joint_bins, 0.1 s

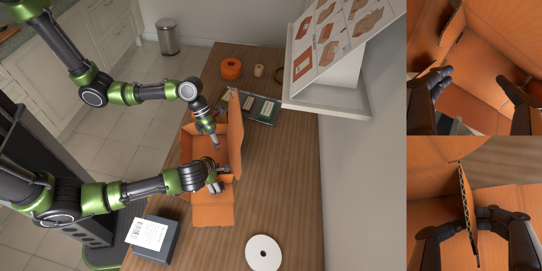R joints -11 2 85 39 -57 86, 558 -83 5, 41 -3 -91, -12 -99 -2, 0, tips 0 -7 126, 12 7 129, -12 8 126. L joints -13 5 97 27 -72 125, 536 76 81, 11 6 -99, 44 -90 -1, 79, tips 0 49 147, 12 -45 146, -12 -49 149. Torso joints 749. Base. Camera 489 -457 812, 2 60 -80, 99 -9 -4

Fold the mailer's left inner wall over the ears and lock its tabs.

128 128 128 128 128 128 0 128 128 128 128 128 128 128 128 128 132 129 139 128 119 137 167 128 130 128 128 127 128 128 127 127 128 128 128 128
